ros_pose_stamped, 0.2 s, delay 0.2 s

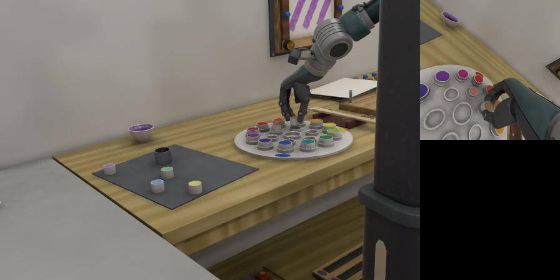R 488 -209 46, 1 1 -100, 98 18 1, 17, tips 15 32 124, 24 63 125, 6 64 125, -10 43 56, -22 42 51. Base. Camera -470 439 372, 87 -37 -31, -41 -91 -7
pose: {position: {x: 0.4881, y: -0.2086, z: 0.0464}, orientation: {x: 0.640, y: 0.768, z: 0.004, w: 0.000}}
gripper: {position: 0.0171}
thumb: {thumb_x: 0.0148, thumb_y: 0.0316, thumb_z: 0.1240}
index: {index_x: 0.0241, index_y: 0.0633, index_z: 0.1254}
middle: {middle_x: 0.0062, middle_y: 0.0640, middle_z: 0.1249}
ring: {ring_x: -0.0098, ring_y: 0.0426, ring_z: 0.0556}
little: {little_x: -0.0216, little_y: 0.0415, little_z: 0.0505}
base: {forward: 0.0000, left: 0.0000, turn_left: 0.000}

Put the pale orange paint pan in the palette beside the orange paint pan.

pose: {position: {x: 0.4873, y: -0.2079, z: 0.0402}, orientation: {x: 0.640, y: 0.768, z: 0.004, w: 0.001}}
gripper: {position: 0.0021}
thumb: {thumb_x: 0.0160, thumb_y: 0.0458, thumb_z: 0.1199}
index: {index_x: 0.0225, index_y: 0.0543, index_z: 0.1227}
middle: {middle_x: 0.0060, middle_y: 0.0578, middle_z: 0.1227}
ring: {ring_x: -0.0101, ring_y: 0.0425, ring_z: 0.0557}
little: {little_x: -0.0212, little_y: 0.0415, little_z: 0.0505}
